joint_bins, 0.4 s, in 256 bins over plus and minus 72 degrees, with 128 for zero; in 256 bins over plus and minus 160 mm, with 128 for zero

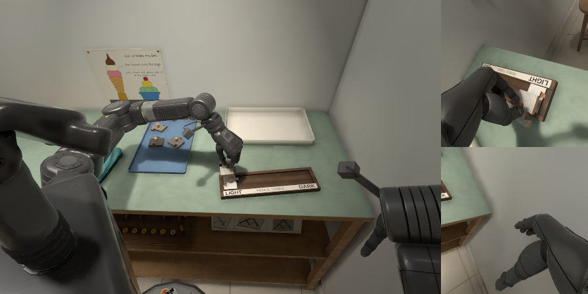R joints 92 48 -58 103 -116 95 -134, 544 -233 236, 0 0 -100, 100 0 0, 96, tips 15 -12 123, 21 106 124, 4 106 125, -13 107 122, -28 104 102. L joints 72 60 -59 109 93 -70 -23, 461 210 91, 1 5 -100, -40 92 4, 2, tips 15 -33 125, 16 -56 126, 7 -44 66, -10 -41 59, -21 -41 53. Torso joints 234. Base. Camera 165 -251 693, 37 63 -69, 85 -53 -3

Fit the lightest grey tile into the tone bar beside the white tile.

128 128 128 128 128 128 128 255 128 128 128 128 128 128 128 128 128 128 128 128 128 128 128 128 113 124 117 121 129 126 0 128 128 128 128 128 128 128 128 128 128 128 128 128 128 128 128 128 128 128
